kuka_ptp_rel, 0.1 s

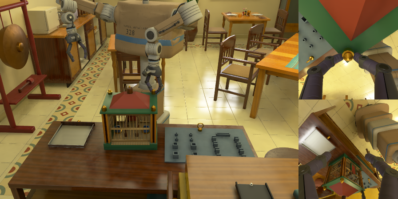R joints 132 60 -125 127 -65 20 -8, 325 -303 359, 7 24 -97, -96 26 0, 69, tips 0 -43 146, 0 42 147. L joints 111 25 -126 120 -58 5 -99, 326 216 251, -1 0 -100, -15 -99 0, 18, tips 0 17 146, 0 -17 146. Torso joints 734. Base. Camera 1432 789 854, -78 -42 -47, -47 88 -1

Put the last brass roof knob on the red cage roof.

R: GRIP(69.3)
L: PTP_REL {A1 0.35, A2 -0.14, A3 -0.58, A4 0.12, A5 0.59, A6 0.05, A7 -11.55}
L: GRIP(3.1)
